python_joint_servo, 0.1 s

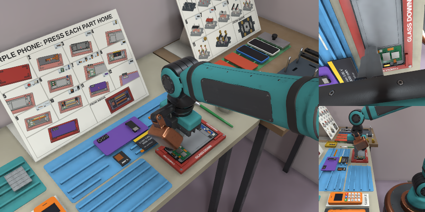R joints 28 -9 123 0 66 -97, 477 -224 23, 1 0 -100, -93 36 -1, 0. Camera 264 336 702, 32 -66 -68, -90 -44 0
arm.servo_j([0.494, -0.161, 2.145, 0.002, 1.149, -1.699])
arm.gripper.move(0.000)

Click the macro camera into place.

arm.servo_j([0.492, -0.159, 2.147, -0.003, 1.150, -1.695])
arm.gripper.move(0.002)
